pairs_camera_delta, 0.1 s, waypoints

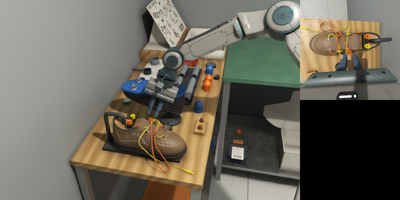R 12 45 1081, -31 84 44, -92 -38 7, 18. Camera 786, -6 -83 -55

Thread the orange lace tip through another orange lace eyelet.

position x=+0 y=+4 z=+2 rotation rx=-0.3 ry=+0.1 rz=+0.1
